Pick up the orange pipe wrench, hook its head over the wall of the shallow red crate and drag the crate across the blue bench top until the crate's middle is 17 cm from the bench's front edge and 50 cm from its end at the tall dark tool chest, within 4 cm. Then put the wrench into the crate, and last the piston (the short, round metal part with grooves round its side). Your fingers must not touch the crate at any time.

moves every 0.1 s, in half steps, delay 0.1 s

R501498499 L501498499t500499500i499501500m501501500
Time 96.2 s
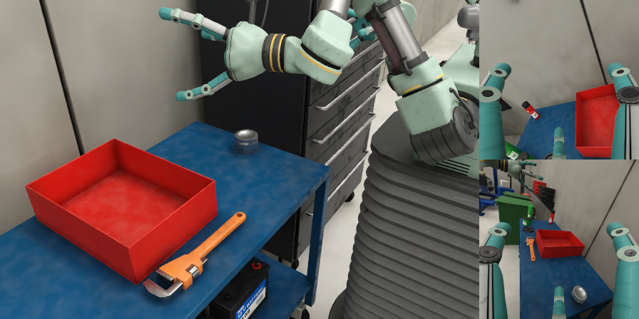C533 R565585541414507449453527584142t500418647i571541647m429541647e640641595 L471557430408507540540496592142t500582647i571459647m429459647e553530466

L501504499501500496500t500491500i492505500m508505500
L501514496504500490500t500488500i490506500m510506500
L501530496509498480500t500489500i490506500m510506500
L500546494513496470500t500492500i491505500m509505500
L499560496514492463500t500494500i496502500m504502500
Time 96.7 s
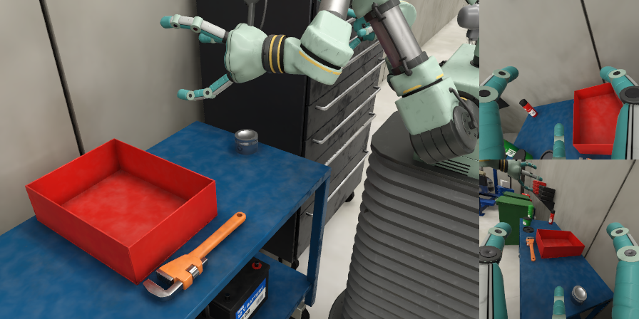C533 R565585541414507449453527584142t500418647i571541647m429541647e640641595 L471559430409510540539493592125t500571647i561465647m439465647e552530466

L499570496516488459500t500495500i496502500m504502500
L499574496516482456500t500501500m501501500
L499576496516480453500t500495502i485509501m515509501
L499576496514478455500t500500499i498501500m502501500
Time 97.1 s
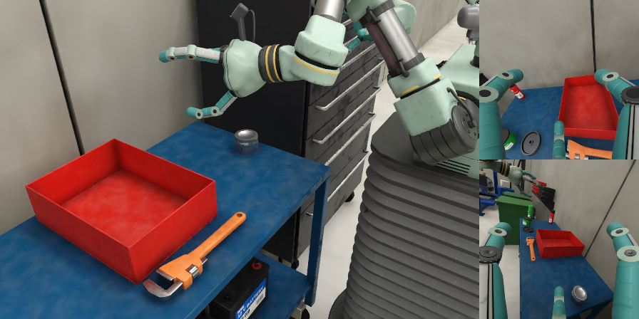C533 R565585541414507449453527584142t500418647i571541647m429541647e640641595 L471570430411526536531477592114t500565647i556468647m444468647e550533469

L499576496514478455500t500497500i496502500m504502500
L499576496514478455500t500500499i505497499m495497499
L499576496514476455500
L499576496513476456500
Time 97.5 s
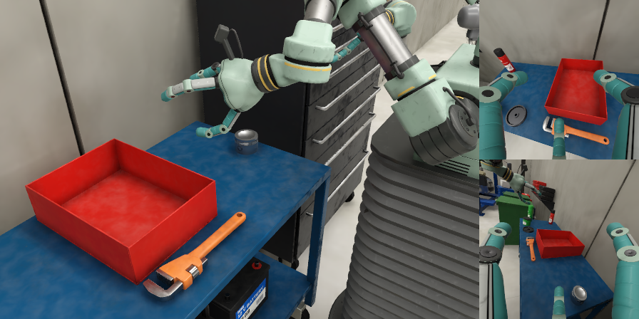C533 R565585541414507449453527584142t500418647i571541647m429541647e640641595 L470584429416546529512464592105t500563647i551471647m449471647e547538474

L499576496512474458500
L496576496512474458500
L496576496512472458500
L496576496512472458500
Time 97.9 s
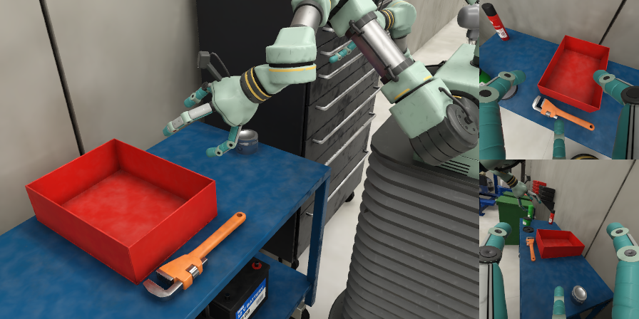C533 R565585541414507449453527584142t500418647i571541647m429541647e640641595 L470597429426563522490457590108t500563647i553469647m446469647e543544477

L497576494512472458500
L497576494510472459500
L497574494509470460500
L496574496507470459500
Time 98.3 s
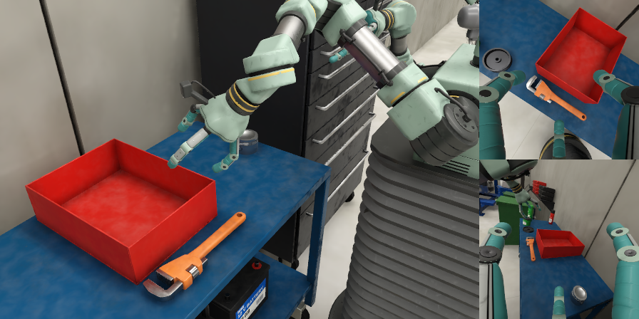C533 R565585541414507449453527584142t500418647i571541647m429541647e640641595 L469610428440578516466456583108t500563647i553469647m446469647e538549478

L496574496507468459500
L496574496507468459500
L496574496506468460500
L496574496506468460500
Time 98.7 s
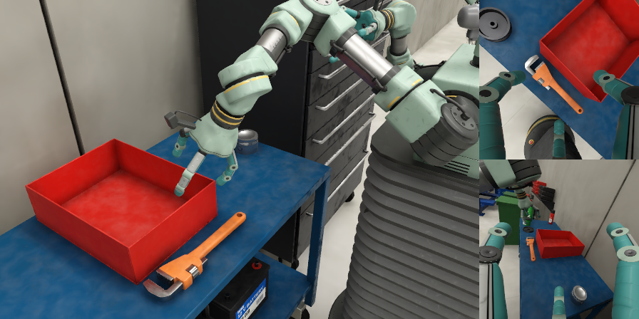C533 R565585541414507449453527584142t500418647i571541647m429541647e640641595 L469623427457589511443463573108t500563647i553469647m446469647e533556478

L496574496503468460500
L496574496502466462500
L494572494500466463500
L496570496499466465500
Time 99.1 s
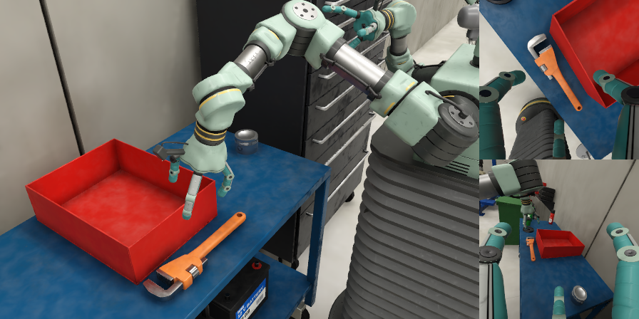C533 R565585541414507449453527584142t500418647i571541647m429541647e640641595 L469635427476597507424477560108t500563647i553469647m446469647e526563475

L497568494495466466500
L499558496492470472500
L499544496493476479500
L501528499496484487500
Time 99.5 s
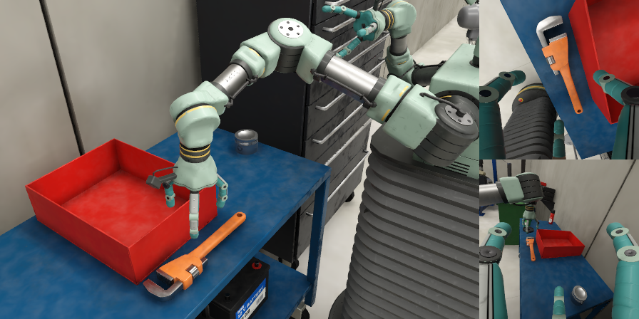C533 R565585541414507449453527584142t500418647i571541647m429541647e640641595 L468647426494600502411494545108t500563647i553469647m446469647e520571473

hold
hold
L501498499499500499500
hold
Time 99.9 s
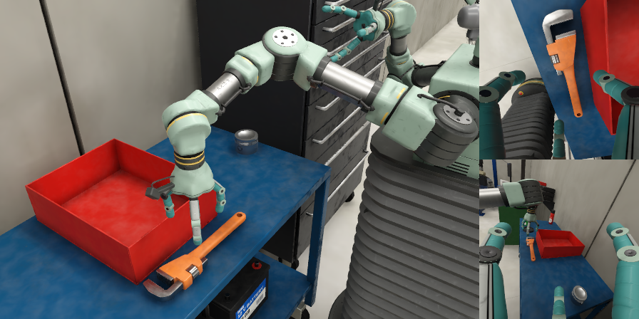C533 R565585541414507449453527584142t500418647i571541647m429541647e640641595 L468651426500600500408500539108t500563647i553469647m446469647e518575472

hold
hold
hold
hold
L503496500
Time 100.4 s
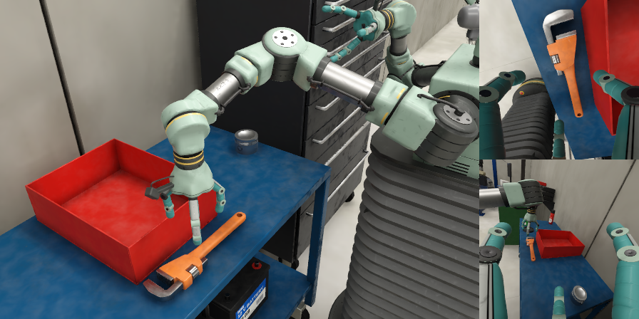C533 R565585541414507449453527584142t500418647i571541647m429541647e640641595 L468651426500600500408501539108t500563647i553469647m446469647e518575472

L504494499
hold
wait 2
L501500499
L501516499501500501500
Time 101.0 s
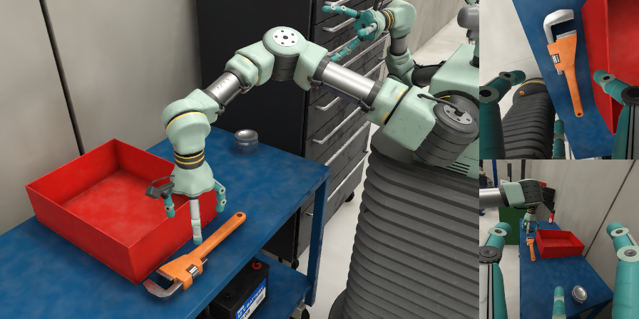C533 R565585541414507449453527584142t500418647i571541647m429541647e640641595 L468650426500600500408500539108t500563647i553469647m446469647e518574472

L503540500503500503500
L503574500504500504500
L503604500504500504500
L503622500504500504500
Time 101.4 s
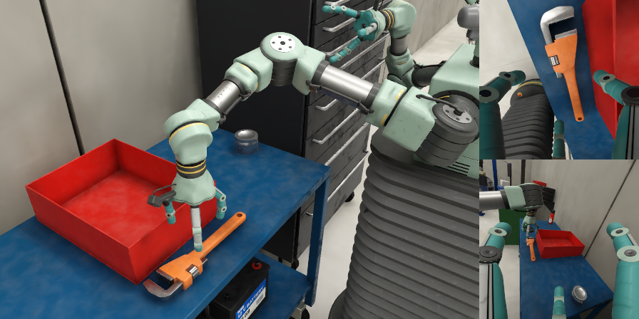C533 R565585541414507449453527584142t500418647i571541647m429541647e640641595 L468658426499600501408499539108t500563647i553469647m446469647e517578472

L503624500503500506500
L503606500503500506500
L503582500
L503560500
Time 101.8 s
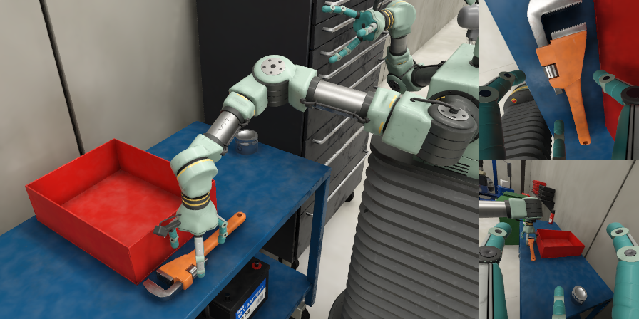C533 R565585541414507449453527584142t500418647i571541647m429541647e640641595 L468677426497600503408496539108t500563647i553469647m446469647e515590472

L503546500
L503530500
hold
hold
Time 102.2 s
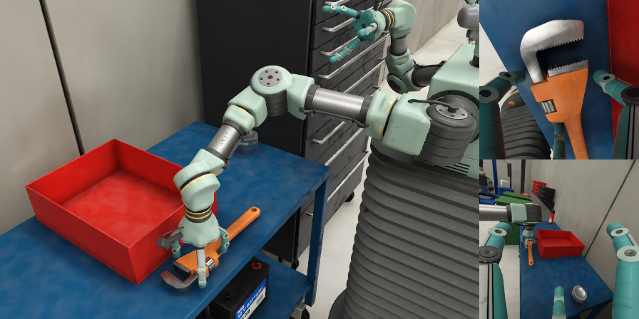C533 R565585541414507449453527584142t500418647i571541647m429541647e640641595 L468684427496600503408495539111t500563647i553469647m443467646e514596472

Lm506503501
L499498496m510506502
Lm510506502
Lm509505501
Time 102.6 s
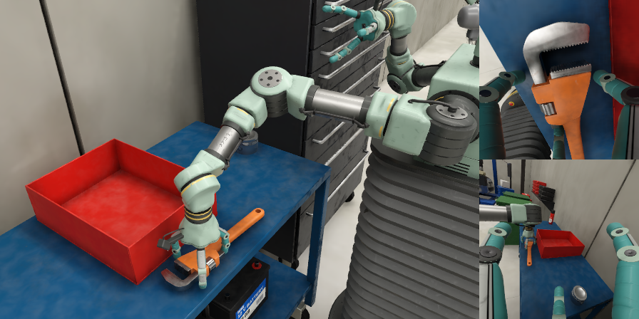C533 R565585541414507449453527584142t500418647i571541647m429541647e640641595 L468685427496600503408495539111t500563647i553469647m443467646e514597472

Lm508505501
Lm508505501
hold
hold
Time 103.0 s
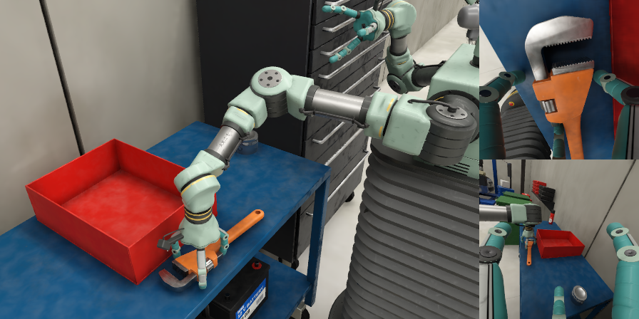C533 R565585541414507449453527584142t500418647i571541647m429541647e640641595 L468685427496600503408495539108t500563647i553469647m447469647e514597472

L508498506499502499500
L520498514497506497500m504502500
L531498523496508496500
L537498526496510496500m499500500
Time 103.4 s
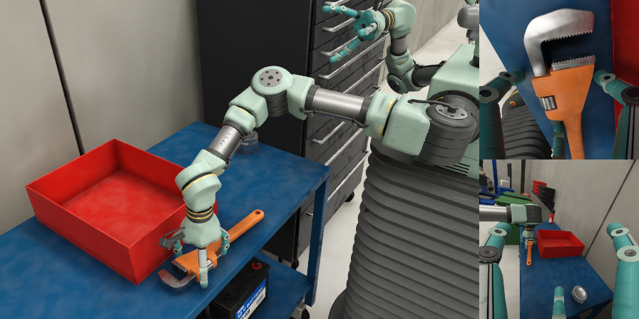C533 R565585541414507449453527584142t500418647i571541647m429541647e640641595 L470685428497600502409496540105t500563647i553469647m451471647e514597473

L538498524496510496500m496498500
L534498523497510494500m495497500
L524498516
hold
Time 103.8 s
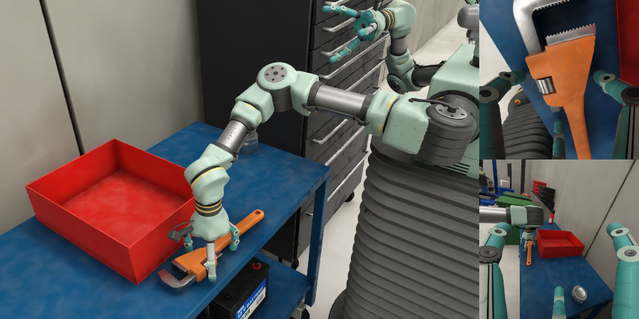C533 R565585541414507449453527584142t500418647i571541647m429541647e640641595 L475685432499600500411499545108t500563647i553469647m447470647e518597479

hold
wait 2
Lt500490500i493504500m506504500
Lt500486500i490506500m509506500
Lt500495500i490506500m509505500
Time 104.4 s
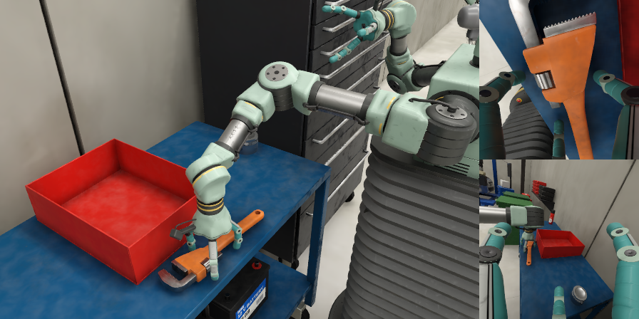C533 R565585541414507449453527584142t500418647i571541647m429541647e640641595 L476685433500600500411500546107t500562647i553470647m447469647e519597480

Lt500503500i490506500m510505500
Li490506500m510505500
L503498497i490506500m510506500
Li497502500m510506499
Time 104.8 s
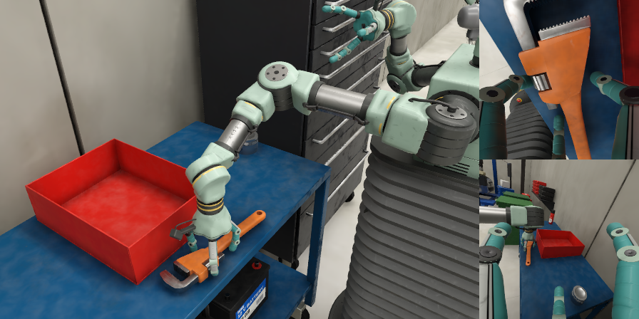C533 R565585541414507449453527584142t500418647i571541647m429541647e640641595 L476685432501600500411500546087t500560647i540477647m459476647e518597480

Lt500494499i496502499m503502499
Lt500481499i484510496m514508496
Lt500469496i469519488m527516489
Lt500462492i460525479m536521480
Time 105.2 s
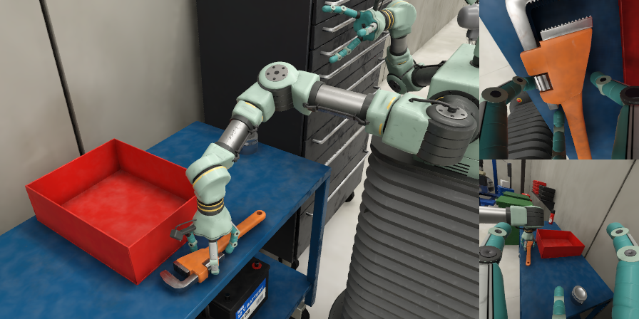C533 R565585541414507449453527584142t500418647i571541647m429541647e640641595 L476685432500600500411500546075t500557647i536478646m467481646e518597480

Li463528479m525515486
Lt500458488i467533477m524516485
Li473535480m522516486
Lt500459489i474536480
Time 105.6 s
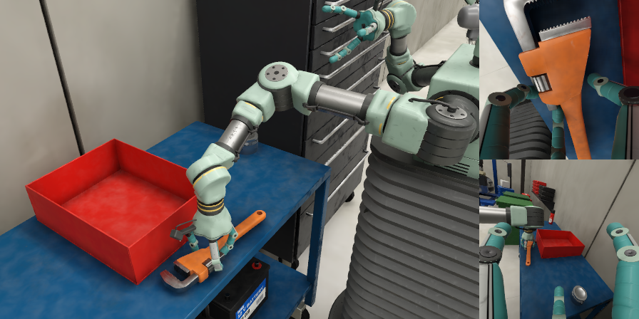C533 R565585541414507449453527584142t500418647i571541647m429541647e640641595 L476685432500600500411500546058t500554646i524475644m481487642e519597480

hold
Li474537479m521515487
hold
L501492499i475538479
L501478499i475539479m520514488
L501456499
L501420499i475540478m518514488
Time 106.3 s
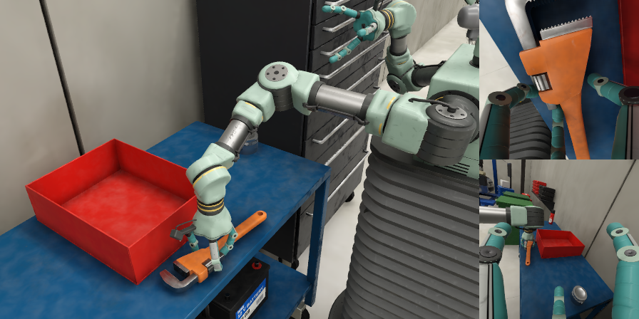C533 R565585541414507449453527584142t500418647i571541647m429541647e640641595 L476685432500600500411500546058t500554646i525475645m482487642e519597480

L503388500
L503358500i475540477m517514489
L503346500i475541478m516513490
L501342499499504501500
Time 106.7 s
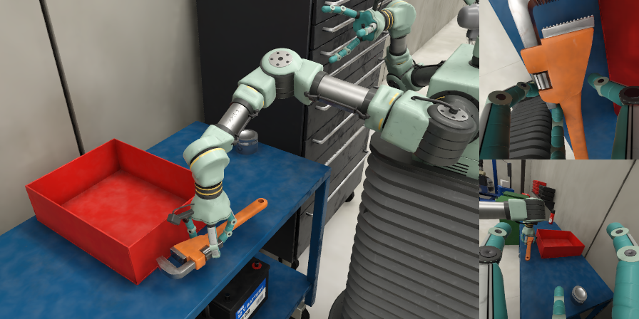C533 R565585541414507449453527584142t500418647i571541647m429541647e640641595 L476671432501600500411501546058t500555646i526476645m483487642e520587481

L501350499494510500500i475541477m514513491
L499378499490522499500
L497412500487534496500
L496446499483542494500
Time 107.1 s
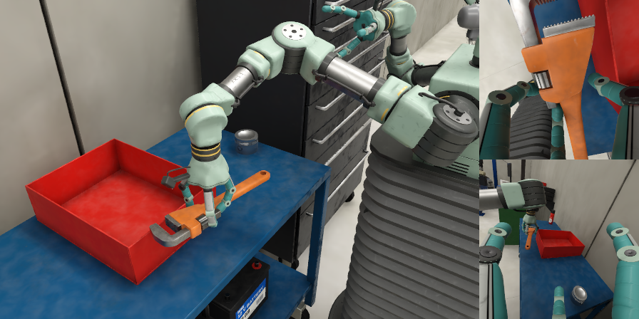C533 R565585541414507449453527584142t500418647i571541647m429541647e640641595 L476648432501600498414502550058t500555646i527477646m484488642e525573481

L494468500482546493500
L493480499482548490500i475541477m513513492
L496484499482548490500
L496484499483548489500
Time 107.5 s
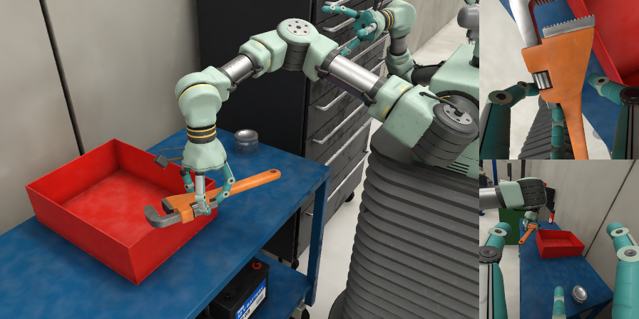C533 R565585541414507449453527584142t500418647i571541647m429541647e640641595 L475642432503599488428511568058t500555646i527477646m483488643e527573483

L496482499483546489500
L496482499483546486500
L496482499483546486500
L496484499483546483500m512513491
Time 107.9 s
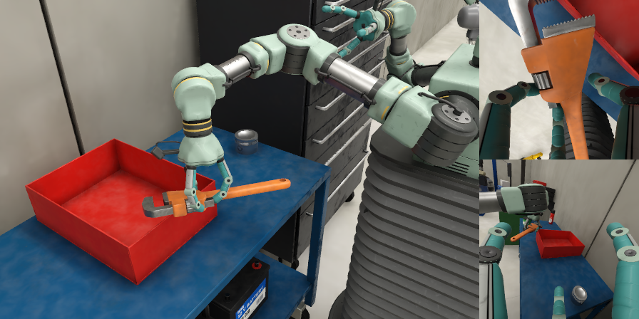C533 R565585541414507449453527584142t500418647i571541647m429541647e640641595 L474641431506597477449522583058t500555646i527477646m483488643e527577486

L496484499483544483500
L494484500485544482500
L494484497486544480500e499516504
L494484497485544479500e497514503
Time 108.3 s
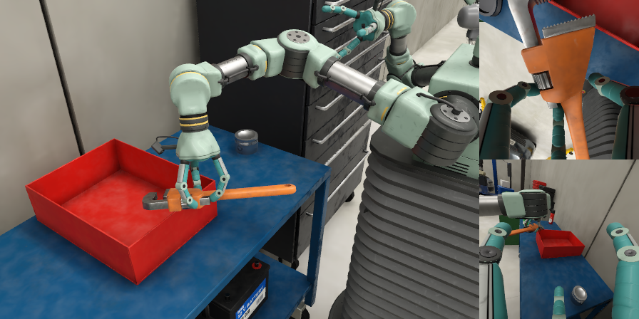C533 R565585541414507449453527584142t500418647i571541647m429541647e640641595 L473639431508594466473534590058t500556646i526478646m483489643e528580488

L494484497486544477500i477540478m512514491e496516501
L496484499485544476500e499518504
L496484499486542474500e496518501
L496484499486540474500e500516503
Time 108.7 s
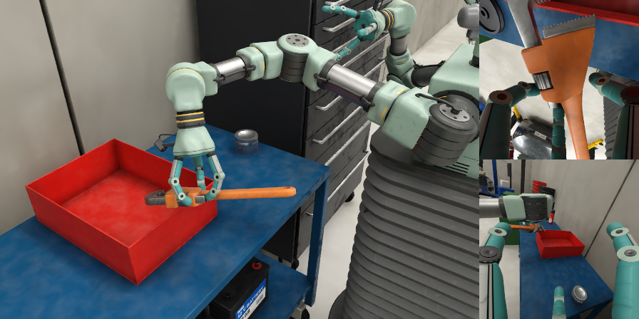C533 R565585541414507449453527584142t500418647i571541647m429541647e640641595 L471638430510590457500543590058t500556646i526478646m482489643e528583489

L496484499487536476500e497514500
L499486499489530480500t500457489m511514492e499510501
L500488500493522484500
L500490500496514490500
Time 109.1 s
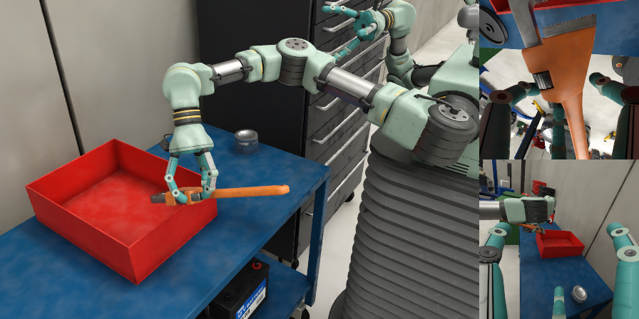C533 R565585541414507449453527584142t500418647i571541647m429541647e640641595 L470636430512585448524548584058t500557646i527479646m483490643e528585489

hold
Li476537478m509514492
hold
hold
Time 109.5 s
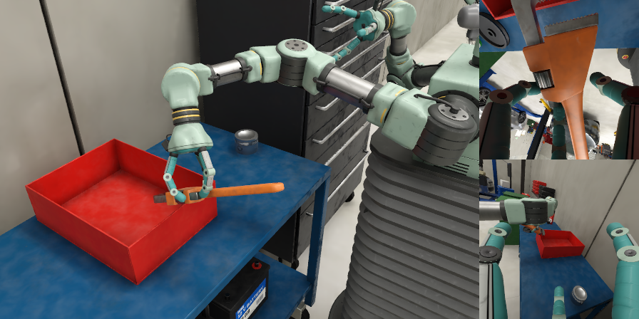C533 R565585541414507449453527584142t500418647i571541647m429541647e640641595 L470636430512583445532549581058t500557646i527480646m483490643e528586490

hold
Li476537479m508514493
L506492500
hold
hold
L504492499m507515493
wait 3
Le497516500
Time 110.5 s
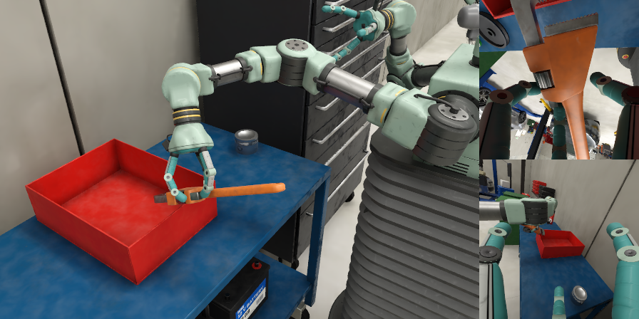C533 R565585541414507449453527584142t500418647i571541647m429541647e640641595 L470636430512583445531549581058t500558646i527480646m483491643e528586490

L503492500501498501500e492538500
Li476536479m506515493e490562501
Le487572499
Le489572494
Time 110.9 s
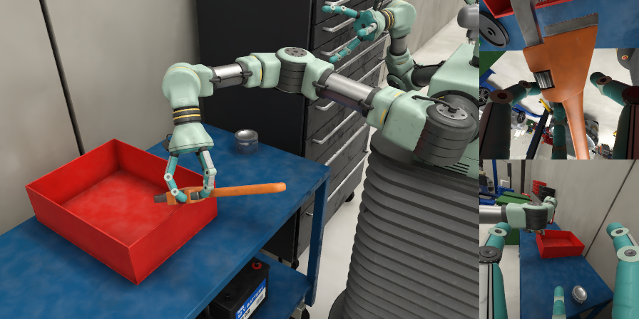C533 R565585541414507449453527584142t500418647i571541647m429541647e640641595 L470636430512583446530549582058t500558646i527480646m483491643e528591490

Le486568491
Re496504499 Le486568486
Le483564480
Li477535480m505516493e483560477
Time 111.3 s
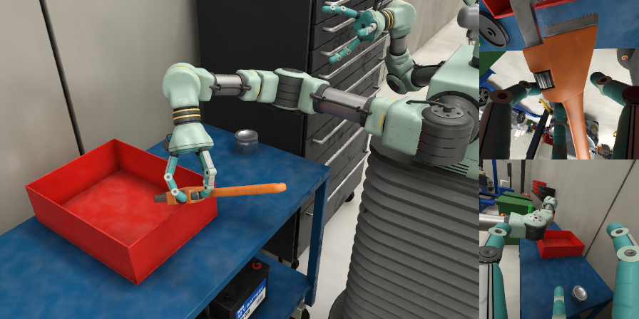C533 R565585541414507449453527584142t500418647i571541647m429541647e640641596 L470636430512583446531549582058t500558646i526480645m482491643e526603490

Le483558474
Le485552473
Le486550472
L503494500497502503500e493546479
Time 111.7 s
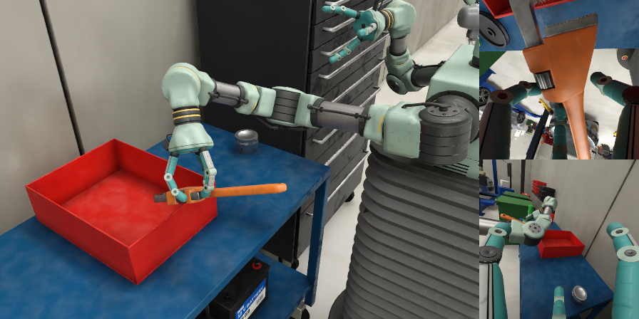C533 R565585541414507449453527584142t500418647i571541647m429541647e640641595 L470636430512583446531549582058t500558646i526480645m482492643e524613486

L503498497491502506500e500542489
L503504500487502510500
L503508500484502513500
L503518500486502511500
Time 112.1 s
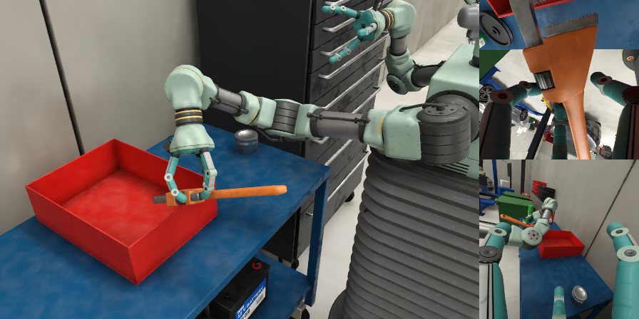C533 R565585541414507449453527584142t500418647i571541647m429541647e640641595 L470637429509581442530554579058t500558646i526480645m482492643e523621484

L503526500
L509532497
L514532494i478535481m505516493
L531522489
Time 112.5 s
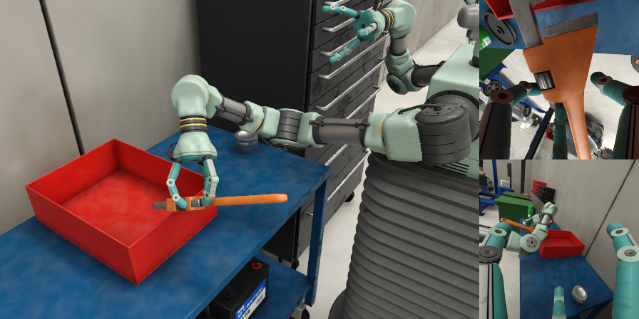C533 R565585541414507449453527584142t500418647i571541647m429541647e640641595 L470642429505578437528559576058t500558646i526480645m482492643e526628484

L548510486500498500500
L568500483500496500500
L586494479500494500500
L598492477501492499500
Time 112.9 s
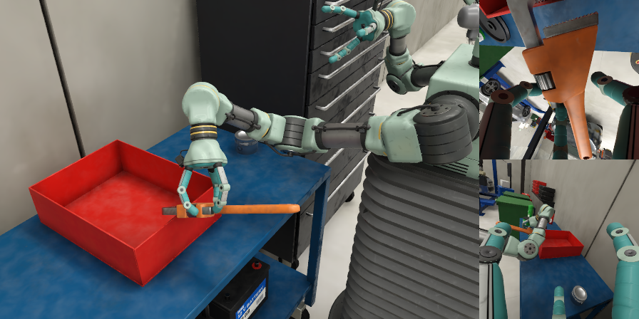C533 R565585541414507449453527584142t500418647i571541647m429541647e640641595 L477645427505578437527559576058t500559646i525480645m481493643e530633486

L602492478500492497500
L603492479500492497500e535540510
L603494482500492497500e537540509
L603494482500492497500e535538507
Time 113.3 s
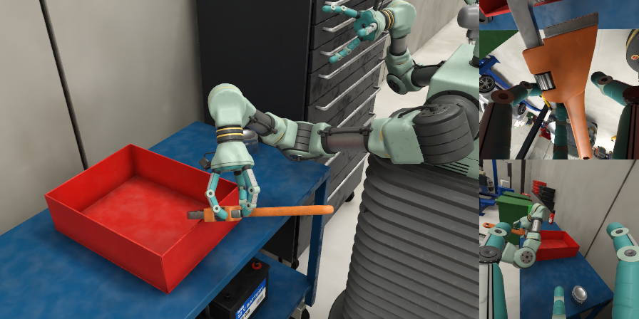C533 R565585541414507449453527584142t500418647i571541647m429541647e640641595 L493645424508578438523559577058t500559646i525480645m481493643e536640489

L603494482500490497500
L605494484500490497500
L603494485500490497500
L592494488500492497500
